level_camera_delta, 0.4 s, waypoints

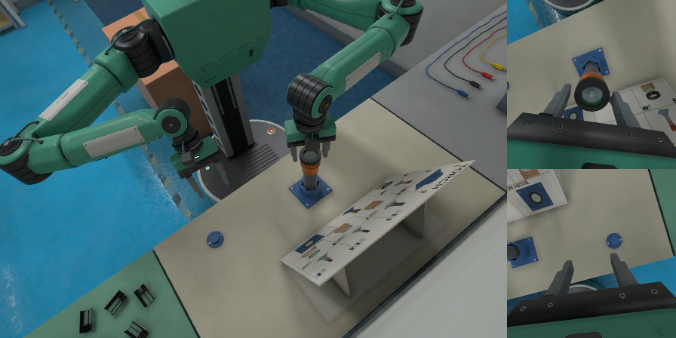R -211 685 396, 21 91 -37, -87 1 -48, 61. L 44 675 463, 0 100 1, 100 -1 8, 66. Base. Camera 868, -13 84 53, 99 15 0

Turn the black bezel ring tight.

R500500500 L500500500500399500500 B500500500
